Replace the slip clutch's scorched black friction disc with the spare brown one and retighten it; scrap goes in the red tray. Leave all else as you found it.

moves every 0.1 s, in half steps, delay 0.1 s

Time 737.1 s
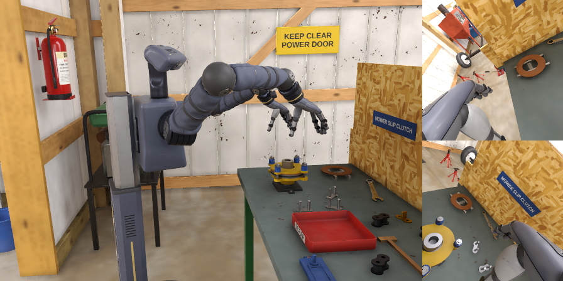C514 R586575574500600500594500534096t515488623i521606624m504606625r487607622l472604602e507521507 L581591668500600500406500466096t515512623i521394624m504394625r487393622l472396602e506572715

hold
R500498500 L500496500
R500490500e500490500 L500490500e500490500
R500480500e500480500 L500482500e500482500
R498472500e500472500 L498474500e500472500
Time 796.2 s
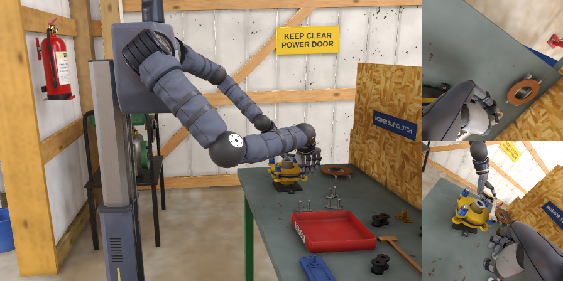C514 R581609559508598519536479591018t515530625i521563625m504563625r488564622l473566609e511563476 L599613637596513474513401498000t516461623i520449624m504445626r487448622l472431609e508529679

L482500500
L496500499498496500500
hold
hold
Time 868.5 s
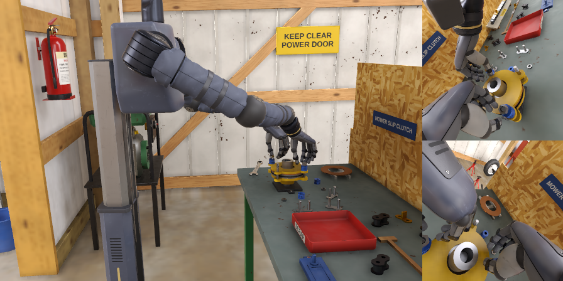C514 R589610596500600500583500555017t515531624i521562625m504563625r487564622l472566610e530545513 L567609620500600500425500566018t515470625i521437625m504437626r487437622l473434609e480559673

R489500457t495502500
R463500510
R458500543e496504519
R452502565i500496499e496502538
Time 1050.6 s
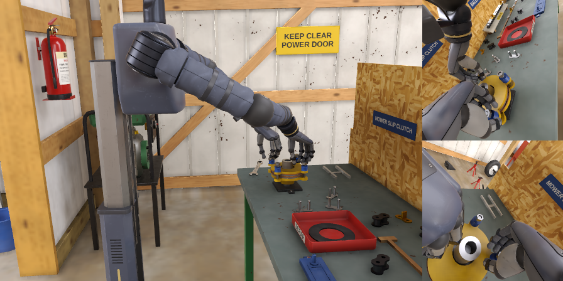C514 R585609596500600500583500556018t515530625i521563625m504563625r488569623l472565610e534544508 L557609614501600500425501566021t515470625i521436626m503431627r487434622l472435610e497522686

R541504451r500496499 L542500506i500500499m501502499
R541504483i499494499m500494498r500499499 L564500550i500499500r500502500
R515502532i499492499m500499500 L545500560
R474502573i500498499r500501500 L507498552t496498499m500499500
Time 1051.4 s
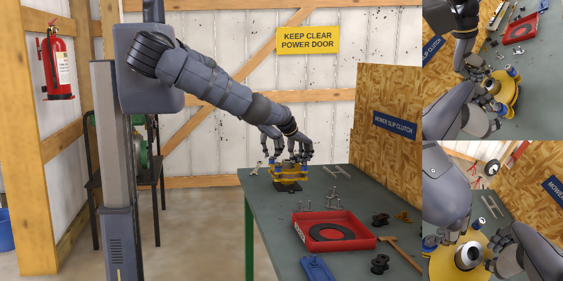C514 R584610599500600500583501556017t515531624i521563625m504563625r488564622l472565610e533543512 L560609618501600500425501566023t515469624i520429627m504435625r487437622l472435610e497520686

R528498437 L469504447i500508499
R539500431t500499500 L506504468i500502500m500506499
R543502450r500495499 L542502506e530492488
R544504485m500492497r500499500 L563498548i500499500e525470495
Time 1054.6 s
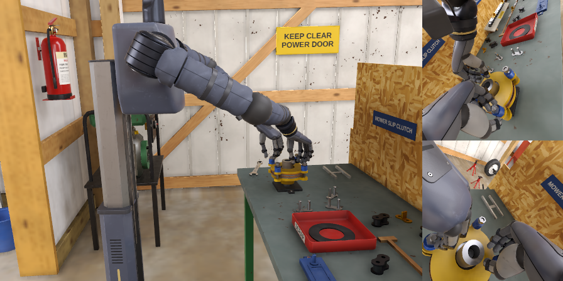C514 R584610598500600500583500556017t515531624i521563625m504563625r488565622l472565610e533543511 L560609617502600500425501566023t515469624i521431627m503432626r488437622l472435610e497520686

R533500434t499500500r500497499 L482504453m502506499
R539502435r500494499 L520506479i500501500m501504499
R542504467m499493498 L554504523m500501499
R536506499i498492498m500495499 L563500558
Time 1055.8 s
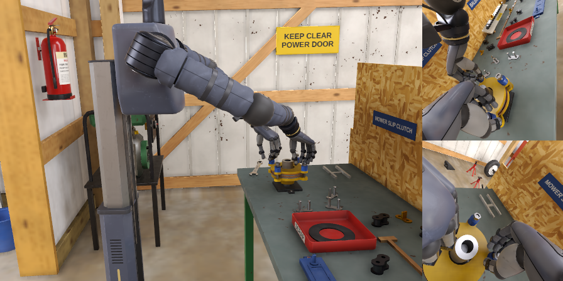C514 R587609594500600501583500556019t515531624i521563625m505567626r488566622l472565610e534543508 L556609611501600500425501566018t515470625i521437625m504436626r487435622l472435610e498522685

R539506463r500499500 L553502528
R530506496 L561502559
R493500546 L532498555
R460498574 L498498539t494497499
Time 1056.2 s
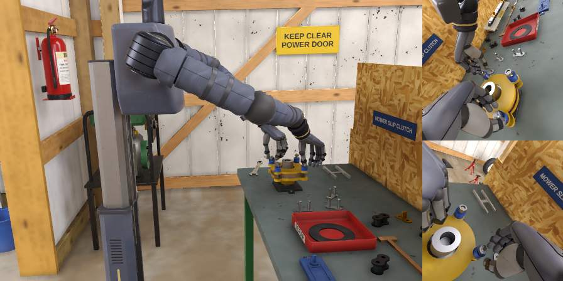C514 R593610589499600500583500555017t515531625i521563625m504563625r488564622l472565610e535541506 L565610617500600500425500566021t519473626i521437626m504437625r488437622l472435610e502520684

R447500558 L467502499t498498499
R457498519 L454500467
R491500475 L450500445
R520498447e509492463 L455500442i501507498
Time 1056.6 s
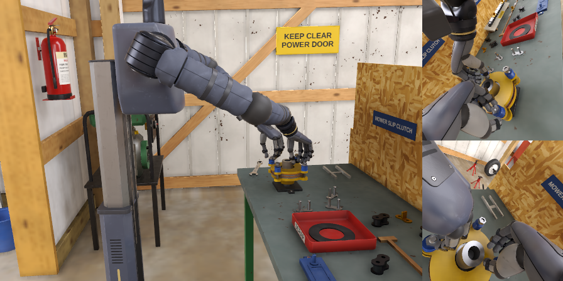C514 R584610599500600500583501556018t515531625i521563625m504563625r488564622l472565610e533543512 L561609618501600500425501566021t515469624i521431627m504435626r488437622l472435610e498520686

R532498436 L477502450i500504499m502506498
R534500440 L515500485i500501500m501503499
R534502468 L549500529i500499500
R529502500i499492499 L561500559
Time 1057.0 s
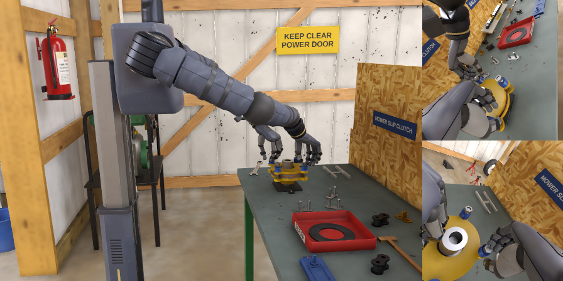C514 R591609588500600500583500556021t515531625i522569627m504564625r488564622l472565610e535542505 L559609611501600500425500566017t515469624i521438625m504437625r488436622l472435610e500523684

R494500548 L542500546
R460500574i500499500 L521498520
R448498556
R457498517e499502496
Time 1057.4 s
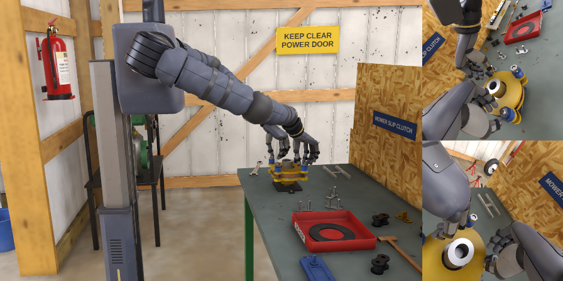C514 R588610597499600500583500556018t514530625i521562626m504563625r488564622l472565610e534542512 L567610619500600500425500566018t515470624i521437625m504437625r488436622l472435610e502520684

R489500476i500501500
R522500450
R538504439
R542508438r500497499
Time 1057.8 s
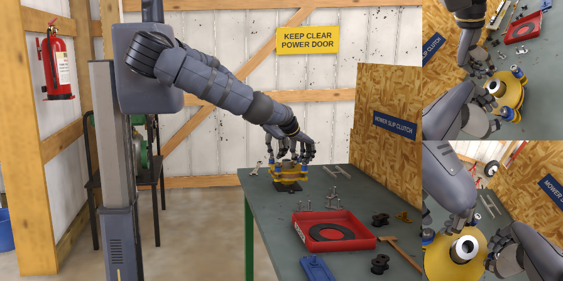C514 R585609595500600502582499557018t515531625i521563626m505564625r488566622l472565610e534542508 L567609619501600500425500566018t515470624i521437625m504437625r488436622l472435610e502520684

R554508446r500497499
R562508454r500497499 L504500491
R542508469r499500500 L509500484
R513502493r500501500
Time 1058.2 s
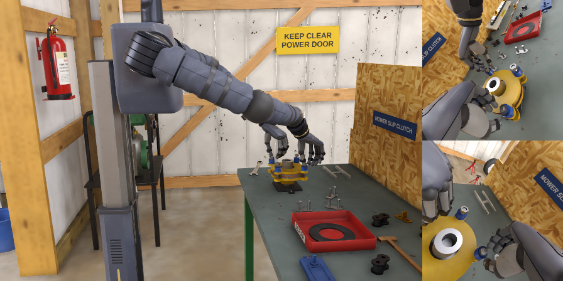C514 R593610588499600500583500556018t515531625i521564626m504563625r488563621l472565610e535541506 L567610619501600500425501566018t515470624i521437625m504437625r488436622l472435610e502520684

R498498509 L497500505
L490498512t501500500
R494498509 L494500509
R500498500 L500496500
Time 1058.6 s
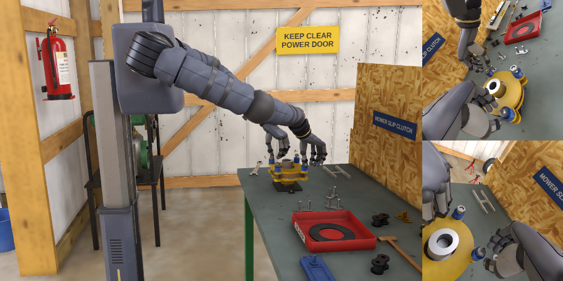C514 R594609589500600500583500555017t515531625i521563626m504563625r488564621l472565610e535541507 L566609619501600500425501566018t515470624i521437625m504437625r488436622l472435610e502520684

R505480493 L503478493e499484504
R498460492500498500500 L509460494500498500500
R469458496500490500500e511480465 L533458501500490500500
R437466501500482500500e507486456 L559466508500482500500
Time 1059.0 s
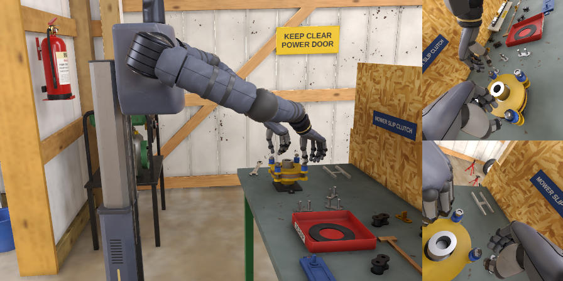C514 R593604588500600500582500557017t515531625i521563626m504563625r488564621l472565610e536540505 L568604618501600500424500565018t515470624i521437625m504437625r488436622l472435610e501517685

R418480501500476500500e502496451 L580482510500476500500
R414496498500474502500 L589494508500474500500
R423512496500476502500 L583510505500476500500
R438526497500480502500 L566524505500482500500
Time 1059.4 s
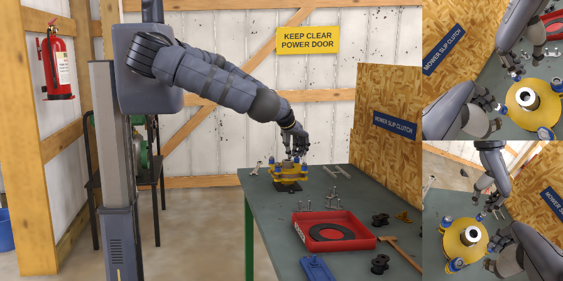C514 R576601588500600500571500570017t515531625i521563626m504563625r488564621l472565610e537538495 L586601621500600500414500551018t515470624i521437625m504437625r488436622l472435610e509517681

R463536500 L536536505500490498500
R479538508 L507538505
R462526532 L482526510
R436508554e492516540 L468508511
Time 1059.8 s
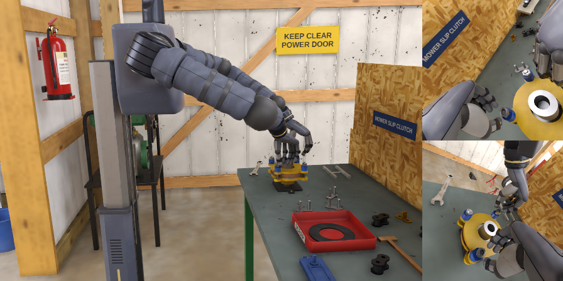C514 R568608589499600500566500575018t515531625i521563626m504563625r488564621l472565610e534543493 L592608621501600500411501545018t515470624i521437625m504437625r488436622l472435610e514522676

R432498537 L463500487
R451496502 L463500459
R490500469500500500500 L463504438500500502500i500507499
R527500453 L470502435
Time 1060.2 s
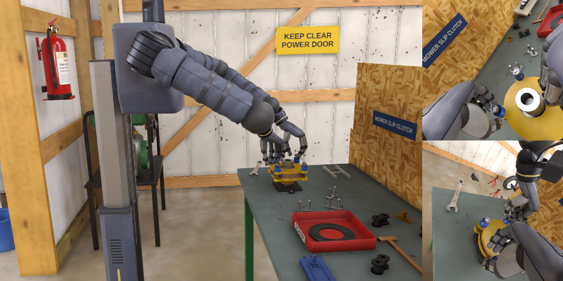C514 R556608595499600500566500575018t515530625i521563626m504563625r488565622l472565610e532546496 L586608619502600499410502545023t515470624i521429626m504435626r488436622l472435610e511524678

R546500445 L496502452i500504499m501507498e521504483
R553500450 L525500484i500501500m500504499
R546502478m500493498r500498500 L544498536i500499500m500501500r501504499
R535502509i498492498m500497499 L542500573r500501500
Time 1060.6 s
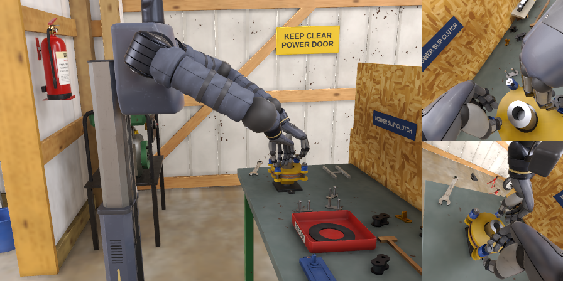C514 R565608586499600500566500575021t515531625i522570627m504564625r488564621l472565610e533544490 L587608612501600500411501545017t515470624i521438625m504437625r488436622l472435610e514525674

R487500548i499494499 L513500565
R444500565i500499500e495512546 L482500541
R433500541 L461502492t498498500
R449498502 L462500457t499499500
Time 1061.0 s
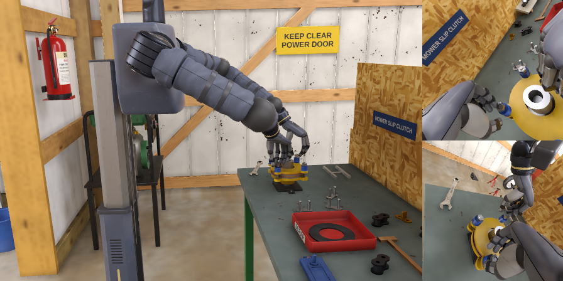C514 R560609595499600500566500575018t514529625i521562626m504563625r488563622l472565610e533545497 L588609622501600500410501545019t516470624i521435626m504437625r487437622l472435610e512522677

R489500466 L463502432i500505499
R526498450 L469502431
R549500443 L494502450i500505499m501507498
R555502450 L525500484i500501500m500504498
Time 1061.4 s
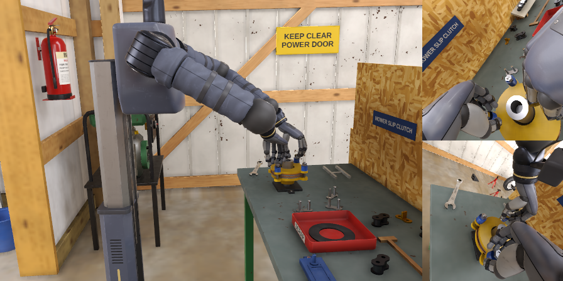C514 R560608591499600501565500576020t515531625i521563626m504569627r488567623l472565610e533545493 L584609612501600500410501544019t515470624i521437625m504436626r487432623l472435610e511525676

R548502478m500493498 L545498538m500501499r501504499
R535502509m500497499 L544500573r500501499e507472505
R485500548i499495499e503502544 L513500563
R444502563i500499499e495512546 L483500538m500499501r500499500
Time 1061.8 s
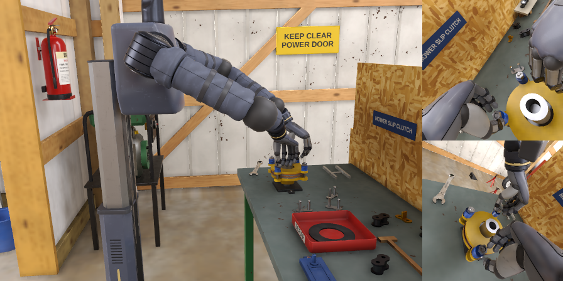C514 R568609587499600500566500575018t515531625i521564626m504564625r488563622l472565610e534543492 L590609618500600500411500545021t520473625i521437625m504437625r488437622l472435610e515523675

R433500541 L461504492
R447498503i500501500 L463500459
R489498468 L462500434
R526500450 L469502431i501510498
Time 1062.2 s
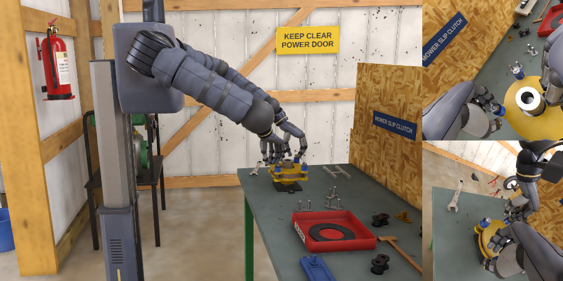C514 R556609595499600500566501575017t515531625i521563625m504563625r488564622l472565610e532546496 L586609618501600500410501544024t515470624i521430627m503432627r488436621l472435610e511523677

R549500443 L496502450i500505499
R555502450 L525500483i500501500m501505498
R548502478m500493498 L544498536m500502499r500504499
R535502509i499492498m500497499 L544500573i500499500m500501500r500501500
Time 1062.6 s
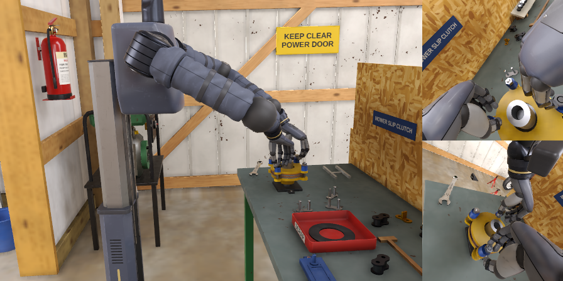C514 R565609586499600500566500575021t515531625i522569627m504564625r488564622l472565610e533544490 L587609612501600500411501545017t515470624i521438625m504437625r488436622l472435610e514526674

R485500548i500495499m500499500e505502542 L513502565
R444502563i500499500e497512546 L484500540e480488521
R433500541 L461502492
R447498503 L462498457
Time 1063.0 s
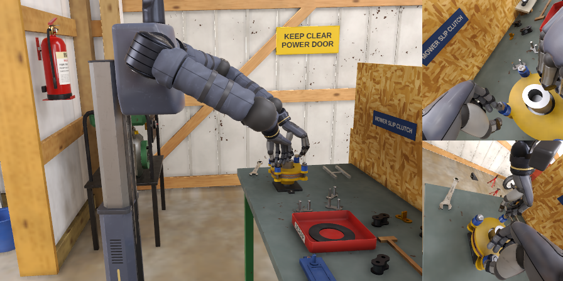C514 R560609595499600500566500575018t514529625i521562625m504563625r488563622l472565610e534544497 L588609622501600500410501545019t515470625i521435626m504437626r488436622l472435610e512522677

R491498467 L463502432
R526498450 L469502429
R549500443 L491504449i500506499
R555502450 L525502484i500501500m501504498
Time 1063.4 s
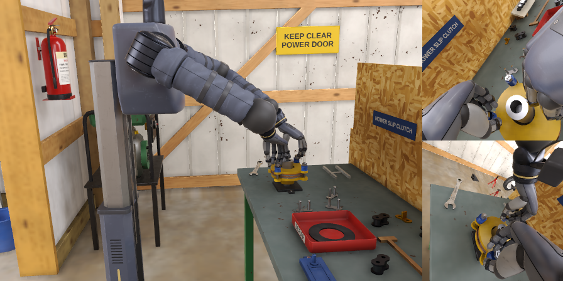C514 R560609591499600501565500576020t515531625i521563625m504569627r488567623l472565610e533545493 L583609612501600500410501545019t515470624i521437625m504436626r487432623l472435610e512526676

R548502478m500493498 L547498537m500501499r501504499
R533504510m500497499 L544498573r500501500e505472505
R485500548i499496499 L511500563m500499500e487476517
R444500563i500499500e495512546 L483500538e478490521
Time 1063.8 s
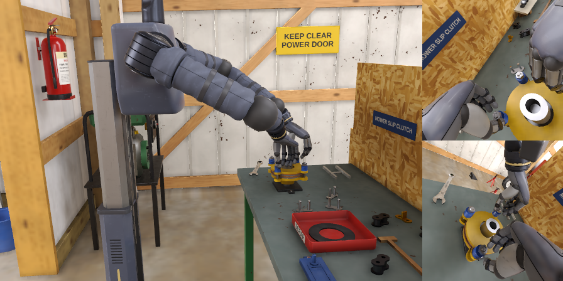C514 R568609587499600500566500575018t515531625i521564626m504563625r488563622l472565610e534543492 L590609617500600500411500545021t520473625i521437625m504438625r488437622l472435610e515523675

R432500539 L461502492
R447498503 L463500459
R491498467 L463502432
R527500452m500501500 L469502429i501510498
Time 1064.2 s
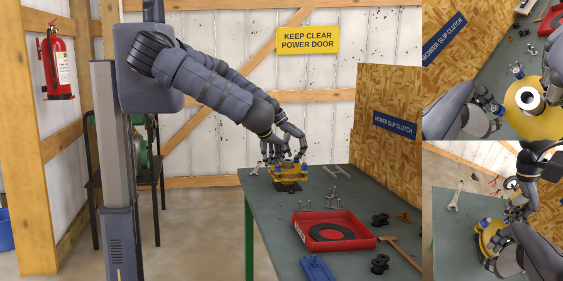C514 R556609595499600500566501575017t515530625i521563626m504563625r488563622l472565610e533546496 L586609620501600499410502544023t515470624i520428627m504436625r487437622l472435610e511523677

R549500443 L494502450i500505499m501506499
R553502450 L525502484i500501500m500504499
R548504478m499493498 L545500538r501504498
R535504509m500495499e509488523 L544500573i500499500m500501500r500501499e505472505
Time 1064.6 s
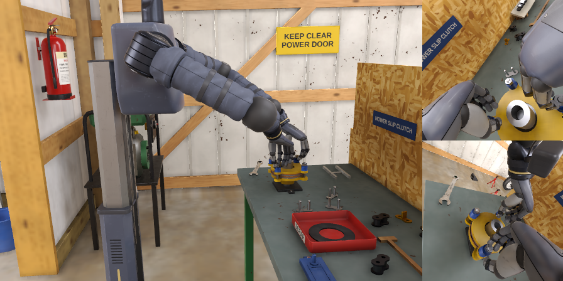C514 R565609586500600500566500575022t515531625i522570627m504565625r488564622l472565610e533544490 L587609612501600500411501545018t515470624i521438625m504436625r487436622l472435610e514526674

R487500546i499495499m500498500e505500542 L513498563
R446500562i500499500m500499500 L483498538r500499501
R432498539 L461502492
R447496503i500501500 L462498457
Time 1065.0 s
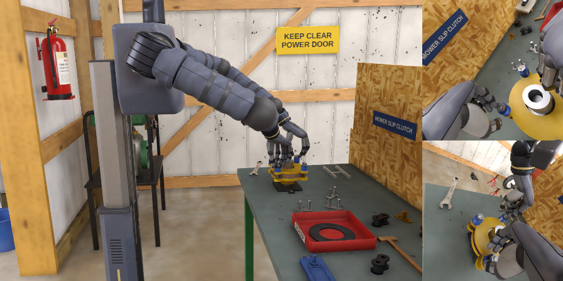C514 R560610595499600500566501575018t514529625i521562626m504563625r488563622l472565610e534544497 L589609622501600500410501545019t515470625i521435626m504437625r488437622l472435610e512522677

R491498467 L461500432
R527500452 L469502431
R549502443 L494504450i500505499m501507498
R555504450e508478472 L525504484i500501500m500504499r501504499
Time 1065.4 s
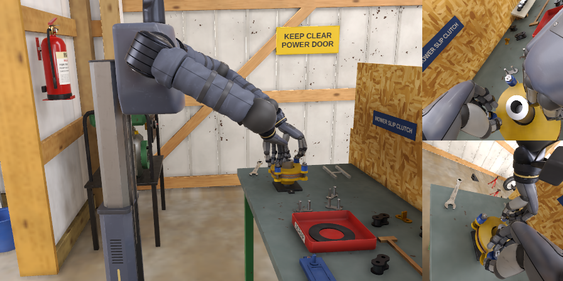C514 R560609591499600501565500576020t515531625i521563626m504569627r488567622l472565610e533545493 L584609612501600500410501545019t515470624i521437625m504435626r487433623l472435610e512525676

R548504478m500493498 L547502537r500503499
R540504504i499492498m500496499 L548500572
R520500516i500495499m500499500 L528500555m500499500e501478506
Ri500499500 Lm500499500
